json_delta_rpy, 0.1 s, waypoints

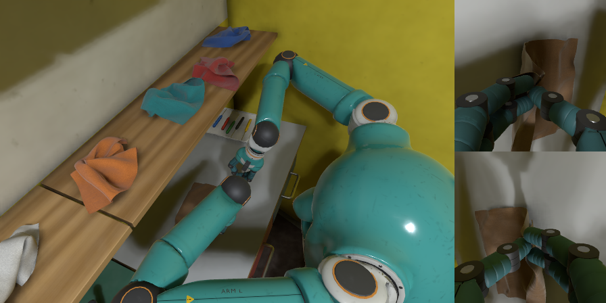R 399 -97 942, 39 1 -92, -92 0 -39, 0, tips 0 -8 146, 12 2 147, -12 4 147. L 404 105 946, 40 0 -92, 92 0 40, 0, tips 0 8 146, 12 -5 147, -12 -3 148. Base. Camera 141 428 1659, 34 -61 -71, -91 -42 -7

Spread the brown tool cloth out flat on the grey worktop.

{"right": {"position": {"x": -23.0, "y": 0.6, "z": -29.7}, "rotation": {"roll": 0.0, "pitch": 8.3, "yaw": -0.1}, "thumb": {"thumb_x": 0.0, "thumb_y": 8.1, "thumb_z": -3.5}, "index": {"index_x": 0.0, "index_y": -7.0, "index_z": -3.2}, "middle": {"middle_x": 0.0, "middle_y": -7.6, "middle_z": -3.3}}, "left": {"position": {"x": -23.6, "y": 0.7, "z": -30.5}, "rotation": {"roll": -0.1, "pitch": 8.3, "yaw": 0.0}, "thumb": {"thumb_x": 0.0, "thumb_y": -8.8, "thumb_z": -3.9}, "index": {"index_x": 0.0, "index_y": 6.9, "index_z": -2.9}, "middle": {"middle_x": 0.0, "middle_y": 7.7, "middle_z": -3.4}}, "base": {"forward": 0.0, "left": -0.2, "turn_left": 0.0}}
